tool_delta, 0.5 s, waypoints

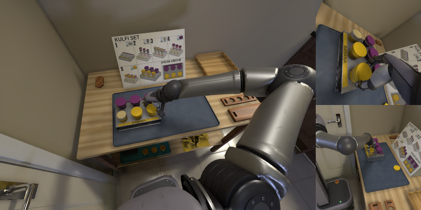R -30 515 343, 0 100 0, -84 0 54, 48, tips 13 7 105, 20 68 105, 5 66 105, -9 36 47. Base. Head -19 55. Camera 1425, 0 82 57, 100 0 0

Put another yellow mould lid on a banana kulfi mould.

R501500501500500500499t500499500i500501500m500501500r500499500 E501500
